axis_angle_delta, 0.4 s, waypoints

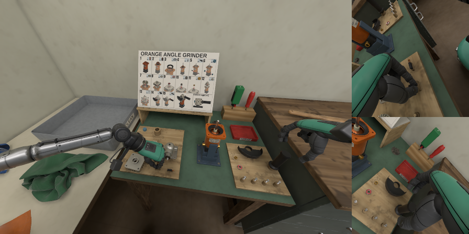R 377 -365 204, -1 0 -100, 100 4 -1, 60, tips 15 9 125, 24 84 125, 6 84 126, -10 40 66, -22 39 59. L 410 81 28, 3 1 -100, 5 100 1, 0, tips 15 -38 124, 17 -54 126, 6 -45 63, -10 -43 56, -22 -42 51. Base. Head 0 31. Camera 154 0 517, 77 0 -64, 0 -100 0

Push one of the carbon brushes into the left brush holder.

right position: 0.0 0.0 0.0; gripper: 6.0; thumb: 0.0 0.0 0.0; index: 0.0 0.0 0.0; middle: 0.0 0.0 0.0; ring: 0.0 0.0 -0.1; little: 0.0 0.0 0.0
left position: -0.1 0.0 -0.1; rotation: -0.06 -0.04 1.00 24.6; gripper: 0.0; thumb: 0.1 -1.1 -0.4; index: 0.2 1.2 -0.5; middle: 0.0 0.0 0.0; ring: 0.0 0.0 0.0; little: 0.0 0.0 0.0
base: 0.0 0.0 0.0
